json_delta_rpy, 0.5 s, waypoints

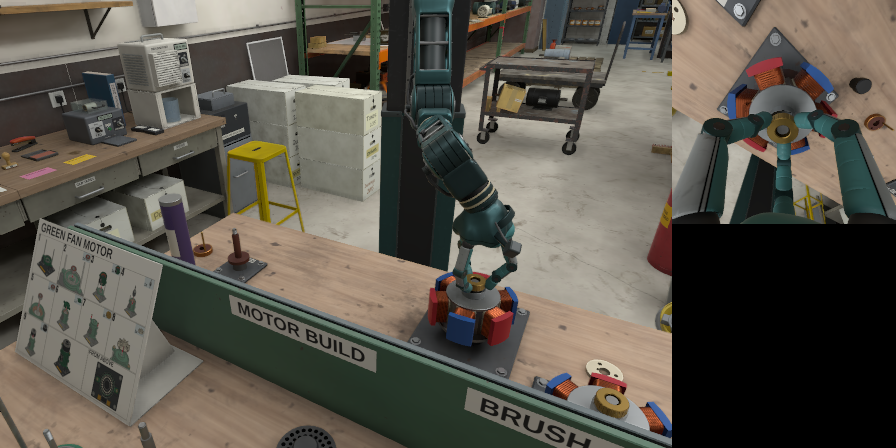R 515 107 899, -1 -1 -100, -15 -99 1, 32, tips 0 -25 152, 19 11 151, -22 13 152. Base. Camera 1219 -12 1383, -87 -17 -47, -17 98 -3

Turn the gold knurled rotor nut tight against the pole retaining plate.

{"arm": {"position": {"x": -0.4, "y": 1.9, "z": 1.1}, "rotation": {"roll": 0.5, "pitch": -0.3, "yaw": -51.1}, "grip": 0.22, "thumb": {"thumb_x": 0.0, "thumb_y": -0.8, "thumb_z": -0.1}, "index": {"index_x": 1.3, "index_y": 0.2, "index_z": 0.2}, "middle": {"middle_x": -1.2, "middle_y": 0.1, "middle_z": 0.2}}, "base": {"forward": 0.2, "left": 0.0, "turn_left": 0.0}}
